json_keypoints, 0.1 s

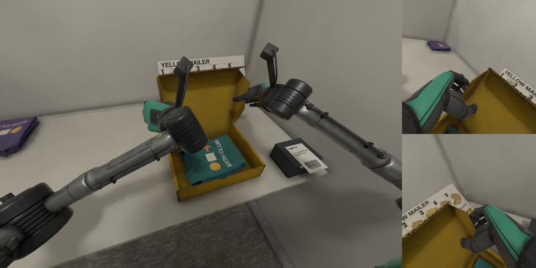R 585 -220 229, 68 47 -57, 56 -83 -2, 42, tips 15 22 125, 21 79 125, 4 78 125, -13 75 122, -27 75 109. L 542 20 231, 83 -29 -47, -32 -95 2, 42, tips 15 -22 125, 21 -80 125, 4 -78 125, -12 -73 122, -28 -74 110. Base. Head -9 34. Camera 153 -13 478, 72 -12 -68, -15 -99 2
{"right": {"points": [503.3, -275.8, 296.7, 567.6, -194.3, 229.0, 601.9, -245.5, 228.1], "thumb": [15.4, 21.9, 124.8], "index": [21.1, 78.9, 124.8], "middle": [4.4, 78.2, 124.7], "ring": [-12.5, 74.7, 121.7], "little": [-27.3, 74.7, 109.0]}, "left": {"points": [442.0, 54.6, 287.8, 532.0, -9.4, 231.6, 551.7, 49.4, 230.4], "thumb": [14.9, -22.3, 124.5], "index": [20.6, -80.1, 124.7], "middle": [3.9, -78.3, 124.7], "ring": [-12.1, -72.9, 121.5], "little": [-27.6, -74.2, 109.6]}, "base": [0.0, 0.0, 0.000], "head": [-0.149, 0.601]}

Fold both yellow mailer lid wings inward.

{"right": {"points": [503.0, -270.4, 297.3, 567.3, -189.6, 229.6, 600.4, -237.8, 228.7], "thumb": [15.5, 21.2, 124.8], "index": [21.1, 71.9, 124.8], "middle": [4.4, 75.2, 125.7], "ring": [-12.5, 73.4, 121.7], "little": [-27.3, 75.3, 109.0]}, "left": {"points": [442.8, 50.4, 288.5, 532.9, -12.6, 232.3, 551.7, 42.0, 231.0], "thumb": [14.9, -21.8, 124.6], "index": [21.5, -73.1, 124.7], "middle": [3.9, -74.3, 125.7], "ring": [-12.1, -72.8, 121.5], "little": [-27.5, -74.5, 109.5]}, "base": [-0.2, -0.1, 0.000]}
